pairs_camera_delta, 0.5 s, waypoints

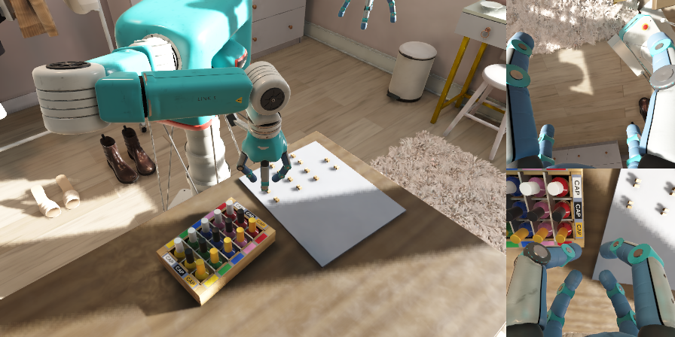R 23 18 744, 2 71 70, 100 -2 -1, 30, tips 0 -21 123, 22 0 123, 0 22 123, -22 0 123. L 327 -439 1032, 1 73 68, -33 65 -69, 126, tips 0 73 123, 73 0 123, 0 -73 123, -73 0 123. Base. Camera 692, -1 -73 -68

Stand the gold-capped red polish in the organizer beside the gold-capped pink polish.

R: position x=+49 y=-76 z=+32 rotation rx=+0.0 ry=-0.1 rz=+0.1 grip=+1 thumb thumb_x=+0 thumb_y=+0 thumb_z=+0 index index_x=+1 index_y=+0 index_z=+0 middle middle_x=+0 middle_y=+0 middle_z=+0 ring ring_x=+0 ring_y=+0 ring_z=+0 | L: position x=+0 y=+0 z=+0 | base forward=+0 left=+0 turn_left=+0.0
